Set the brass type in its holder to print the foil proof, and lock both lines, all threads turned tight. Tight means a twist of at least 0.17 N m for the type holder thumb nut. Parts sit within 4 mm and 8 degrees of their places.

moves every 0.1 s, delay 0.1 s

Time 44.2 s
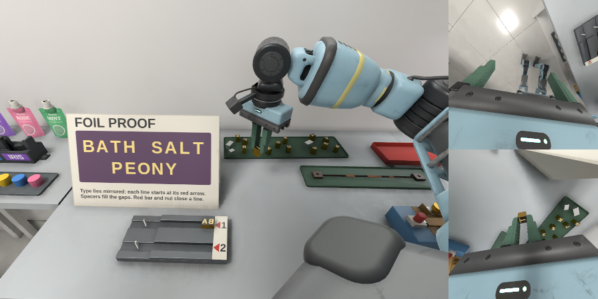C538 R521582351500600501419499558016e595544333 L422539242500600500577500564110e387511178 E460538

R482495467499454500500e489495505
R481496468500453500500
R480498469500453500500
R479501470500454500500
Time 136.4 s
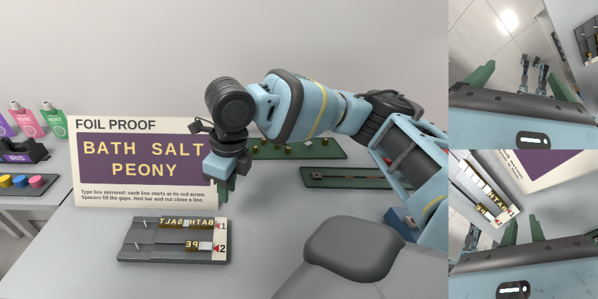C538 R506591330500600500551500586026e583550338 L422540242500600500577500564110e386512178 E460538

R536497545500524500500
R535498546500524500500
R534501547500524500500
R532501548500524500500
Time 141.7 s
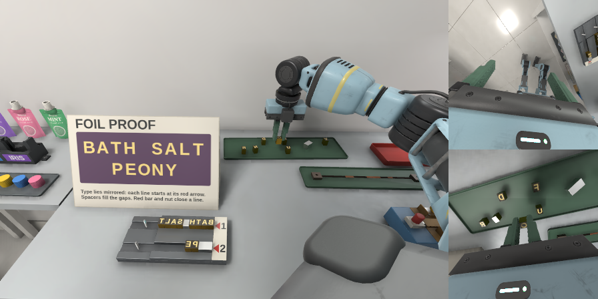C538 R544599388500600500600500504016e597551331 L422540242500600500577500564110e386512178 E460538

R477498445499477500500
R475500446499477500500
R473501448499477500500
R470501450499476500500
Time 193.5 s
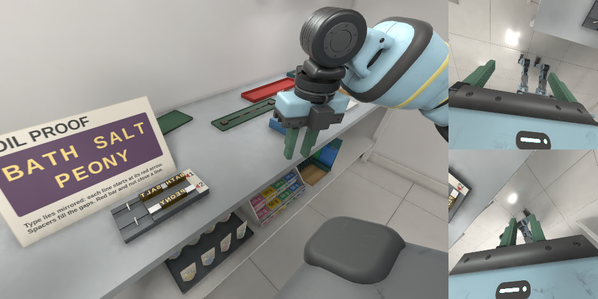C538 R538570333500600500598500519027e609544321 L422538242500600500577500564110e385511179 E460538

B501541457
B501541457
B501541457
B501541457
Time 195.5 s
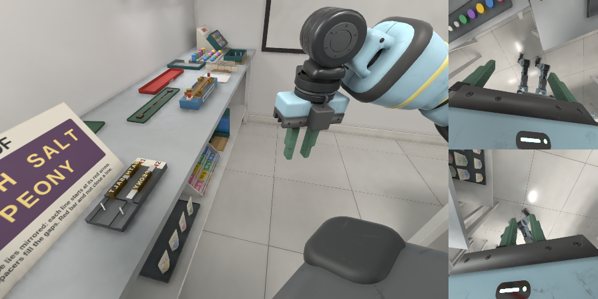C538 R538570333500600500598500519027e609545324 L422538242500600500577500564110e387511178 E460538

B501534465
B501533465
B501532466
B501530468
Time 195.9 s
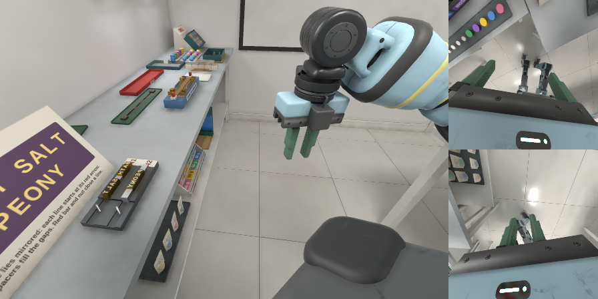C538 R538570333500600500598500519027e609545322 L422538242500600500577500564110e385511179 E460538

B500529469
B500529470
B500528471
B501526472
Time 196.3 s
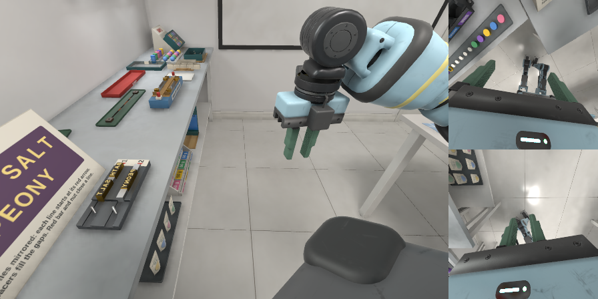C538 R538570333500600500598500519027e609545322 L422538242500600500577500564110e385511179 E460538

B501525473
B500524475
B500523476
B500522477
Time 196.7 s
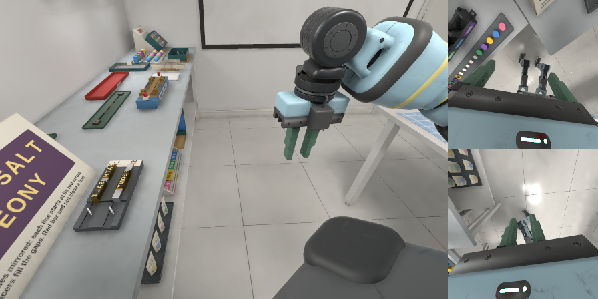C538 R538570333500600500598500519027e609544322 L422538242500600500577500564110e386511179 E460538

B500521478
B500519480
B501517482
B501516483
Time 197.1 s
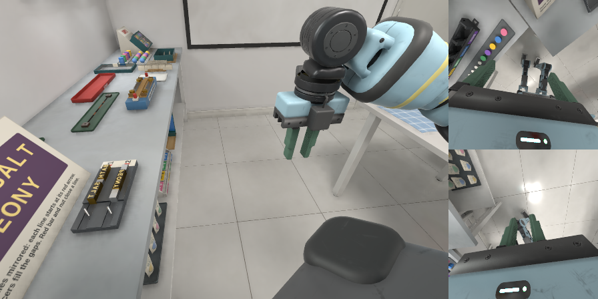C538 R538570333500600500598500519027e609545323 L422538242500600500577500564110e386511179 E460538

B500515484
B500514486
B500512488
B500510489
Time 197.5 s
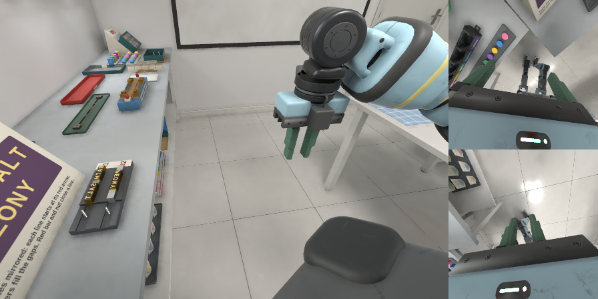C538 R538570333500600500598500519027e609545324 L422538242500600500577500564110e387511178 E460538

B500509490
B500508492
B500506493
B500505495
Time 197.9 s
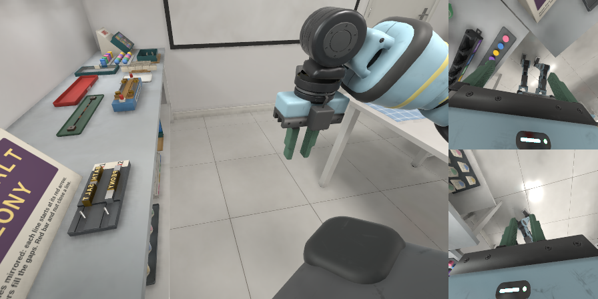C538 R538570333500600500598500519027e609545324 L422538242500600500577500564110e387511178 E460538

B500503497
B500502498
hold
hold
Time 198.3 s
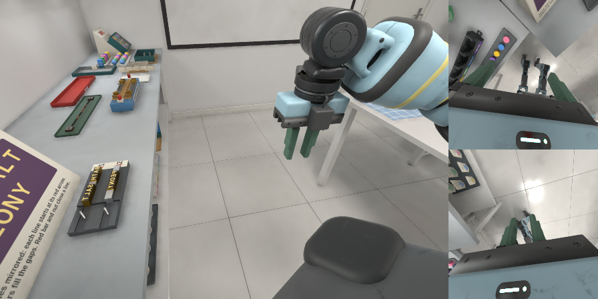C538 R538570333500600500598500519027e609545324 L422538242500600500577500564110e387511178 E460538

hold
E506500
E526501
E557503
E591504
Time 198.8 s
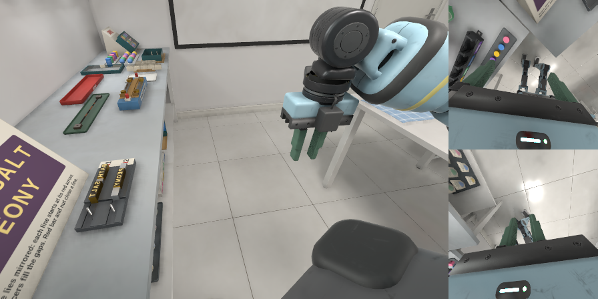C538 R548570329500600500600500510027e618544314 L424538249500600500582500557110e382511189 E465538

E619505
E637506
E642506
E633506
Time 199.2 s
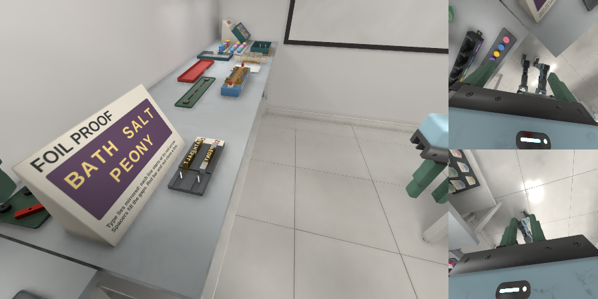C539 R588569297500600500593500464027e643544252 L441538282500600500599500513110e377510247 E492539

E611504
E579503
hold
hold
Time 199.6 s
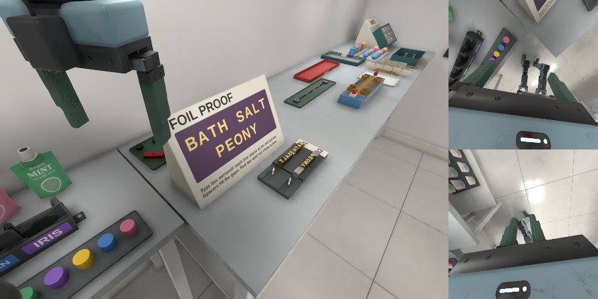C540 R609569249500600500566500425027e637544183 L472538304500600500594500466110e400510302 E520540

hold
hold
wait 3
B502499500
B508494500
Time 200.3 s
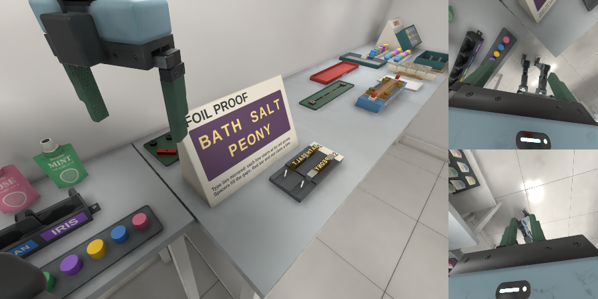C541 R609569246500600500564500423027e636544180 L474537304500600500593500464110e401510305 E521540

B514489500
B514488500
B508493500
hold
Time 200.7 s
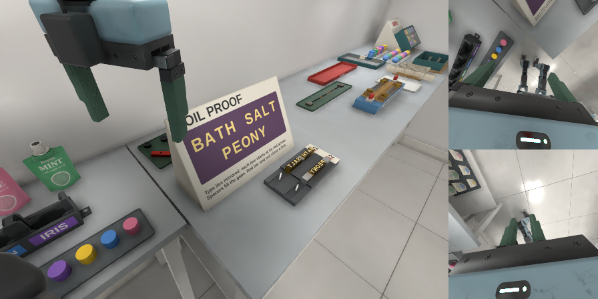C541 R609569246500600500564500423027e636543180 L474538304500600500593500464110e401510304 E521540

hold
hold
hold
hold
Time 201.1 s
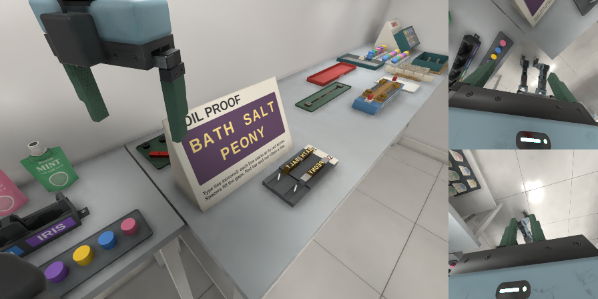C540 R610569246500600500564500423027e637544180 L474537304500600500593500464110e402510305 E521540

hold
hold
L500503500500502500460
L500505501500504500460
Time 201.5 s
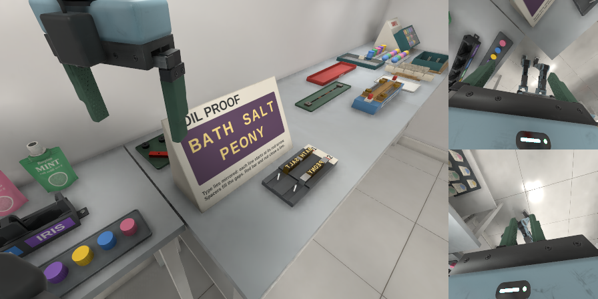C540 R610569246500600500564500423027e637544180 L474537304500600500593500464110e402510305 E521540

L498504503500509500460
L496503507500514500460
L490512516500518500460
L483522525500520500468
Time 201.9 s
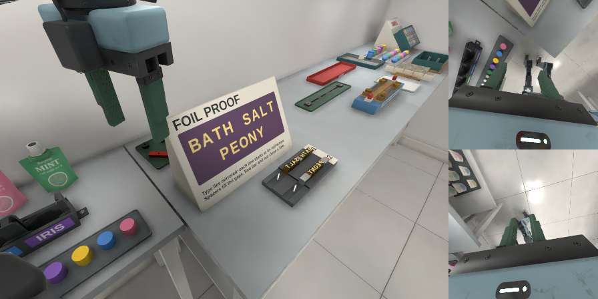C540 R609569247500600500564500423027e636544180 L473539306500600500588500452058e401512305 E521540

L477529531500520500500
L475532533500520500500
L474532534500520500500e479523494
L474532534500520500500e482519493
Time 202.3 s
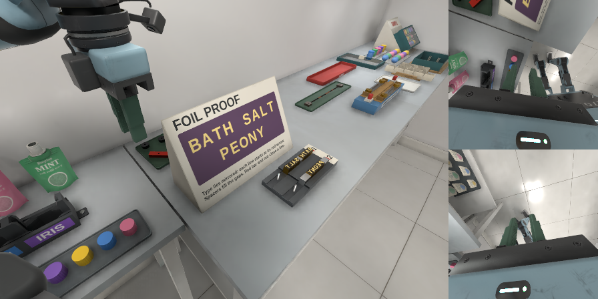C541 R609569246500600500564500423027e636544180 L464551318500600500569500428026e393523306 E521540

L475532534500521500500
L475533534500521500500
L477533535501520500500
L479534536501520500500
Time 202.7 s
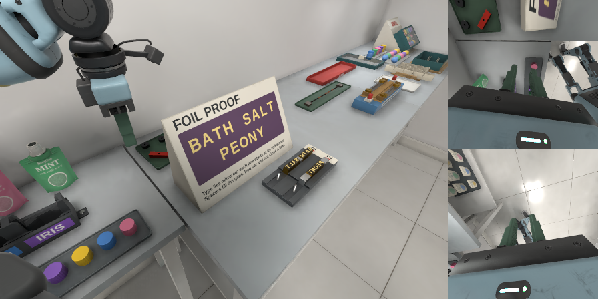C541 R609569246500600500564500423027e636544180 L452567335500600499541499409026e385534302 E521540

L483535537500520500500
L486536538500520500500
L491537540501519500500e509509508
L497538541501517500500
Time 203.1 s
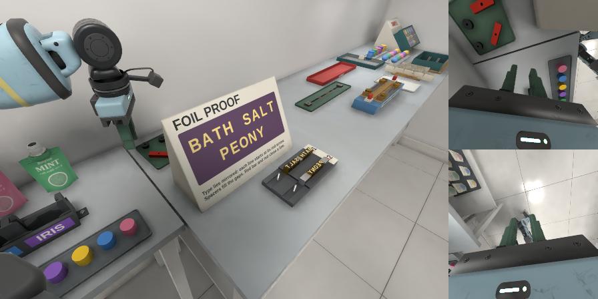C541 R609569246500600500564500423027e636544180 L445582352500600499512499401026e386540304 E521540

L506538541501512500500
L513536538501506500500
L517527529
L517516518
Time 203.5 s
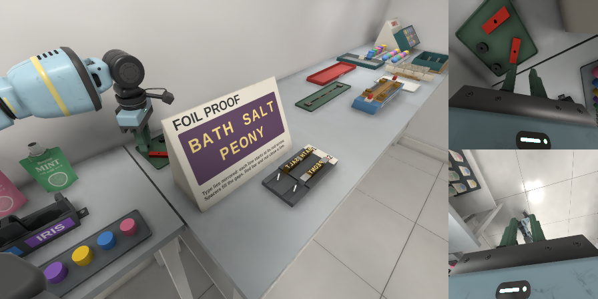C541 R609569246500600500564500423027e636544180 L447598369500600499498499400026e398545312 E521540

L511506508
hold
hold
L501499500
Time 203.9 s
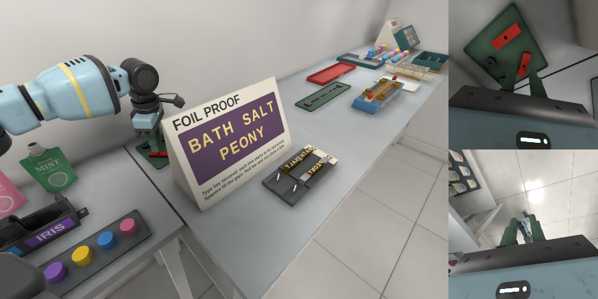C541 R609569247500600500564500423027e636544180 L451601372500600500498500400026e401546313 E521540

hold
hold
L501499500
hold
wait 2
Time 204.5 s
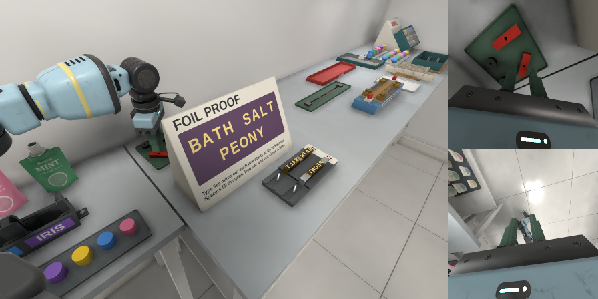C541 R609569247500600500564500423027e636544180 L451601372500600500498500400026e401546313 E521540

L500506500
L499513499500501500500
L499516499
L499514499e500502500
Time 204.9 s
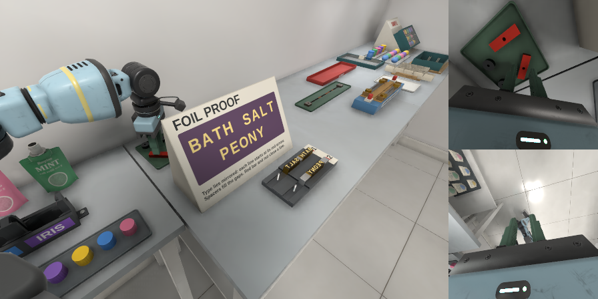C541 R609569246500600500564500423027e636544180 L451604372500600500497500400026e401547313 E521540

L500510500
L500506500
hold
hold
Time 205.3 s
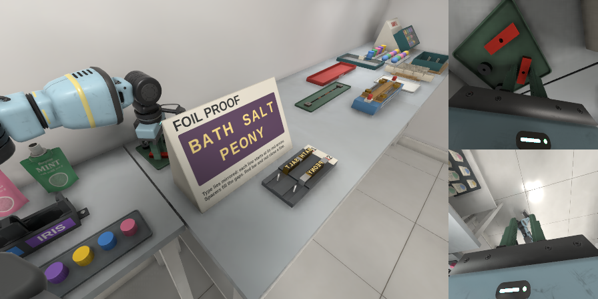C541 R610570247500600500564500423027e636544180 L451609372500600500497500400026e401548313 E521540

L500500500500500500474
hold
hold
hold
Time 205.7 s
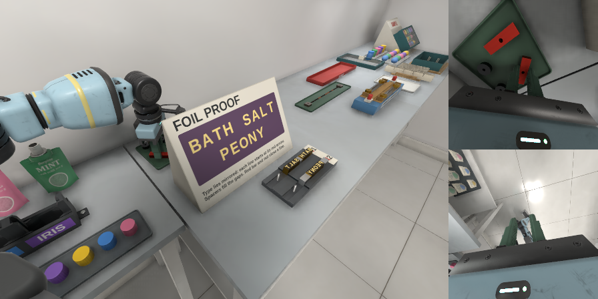C541 R610569247500600500564500423027e636544180 L451609372500600500497500400016e401548313 E521540

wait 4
L499500500
L499501500
hold
hold
L500497500
L500491500
L501475500
L502461500500499500500
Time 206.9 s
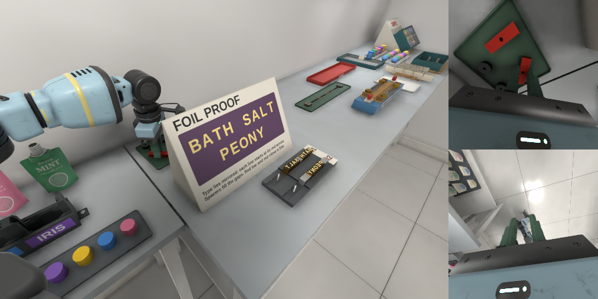C541 R610569247500600500564500423027e636544180 L450607372500600500497500400016e401548313 E521540

L504450499500496500500
L507445498500493500500e507476503
L510442497500492500500e509474503
Re500500501 L513443496500492500500e514475503
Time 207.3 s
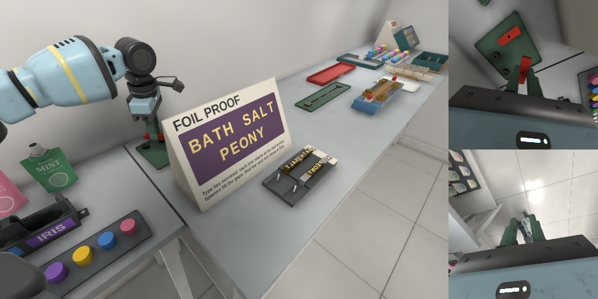C541 R610569247500600500564500423027e636544180 L452587371500600500502500400016e401540313 E521540

L518445495500491500500e518476504
L523447493500491500500e523475505
L530451491500492500500e527474504
L536456489500491500500e529471501
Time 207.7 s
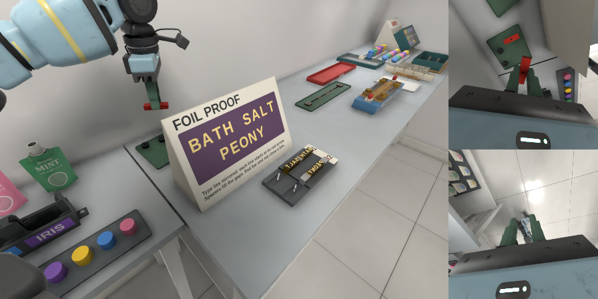C541 R609569246500600500564500423027e636543180 L461559368500600500517500401016e412526315 E521540

L542465487500491500500e534473502
L548473486500492500500e537479501
L553486484500492500500e538487502
L555496483500491500500e538494502
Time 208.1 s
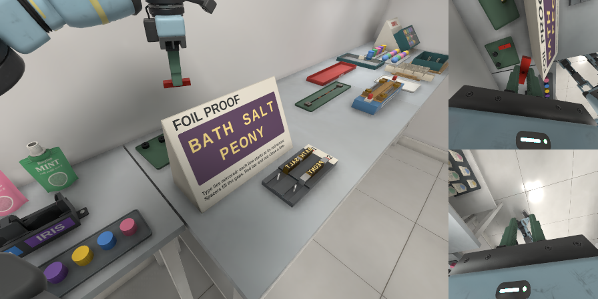C541 R609569246500600500564500423027e636543180 L481545362500600500530500404016e427516315 E521540

L554507483500491500500e537499502
L552516484500492500500e535503501
L550524484500492500500e532508501
L548530485500491499500e532511502
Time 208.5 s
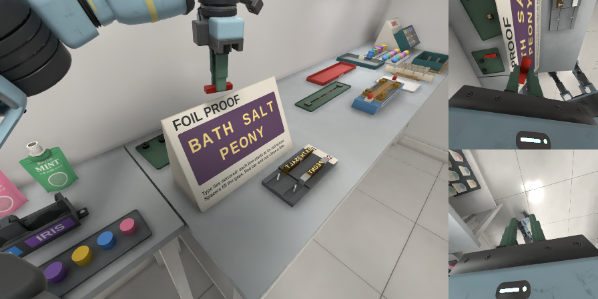C541 R609569246500600500564500423027e636543180 L504549355499600500542500409016e443517316 E521540

L544535486500491499500e528514501
L541539487501492500500e527517500
L537543488501492500500e525519500
L533546489500491500500e525522500
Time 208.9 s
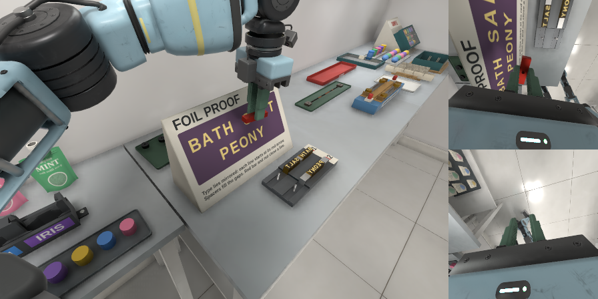C541 R609569246500600500564500423027e636543180 L521563349500600500552500415016e453522316 E521540

L529550491500491500500e521525499
L525551493500492499500e518528499
L519547494500494499500
L513540495500495500500
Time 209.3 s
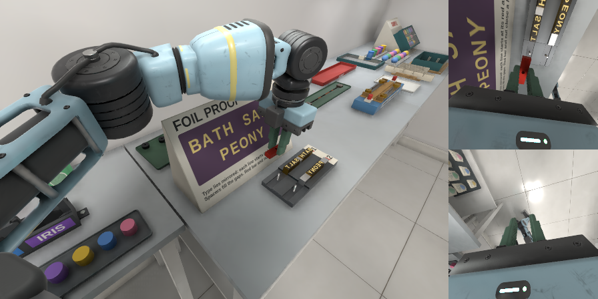C541 R610569247500600500564500423027e636543180 L535588345500600500564500423016e464537316 E521540

L507526497
L503513499
hold
hold
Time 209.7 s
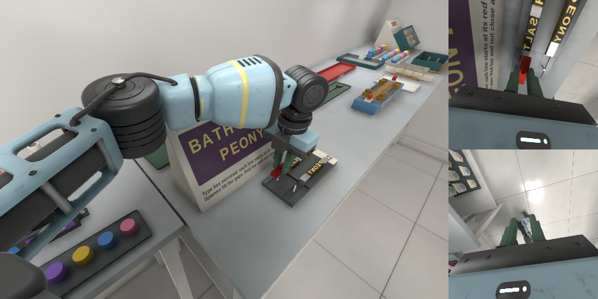C541 R610569247500600500564500423027e636543180 L538597344500600500567500425016e466541315 E521540

hold
L500500500
hold
L501504502
L501508504500501500500
